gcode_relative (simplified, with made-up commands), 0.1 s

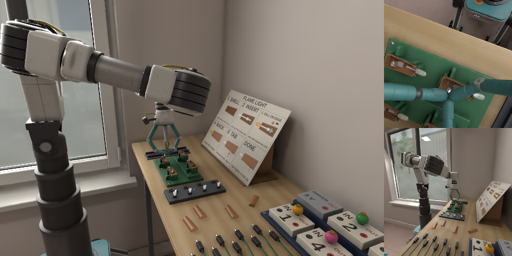R 402 -30 39, -1 -16 -99, 16 97 -15, 1, tips 0 -8 168, 6 4 167, -5 3 167. Base. Camera 168 -924 492, 34 88 -33, 93 -36 0

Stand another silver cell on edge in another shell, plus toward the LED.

G91 G1 X0.8 Y-0.3 Z-4.1 A0.3 B0.4 C1.0 S0.0
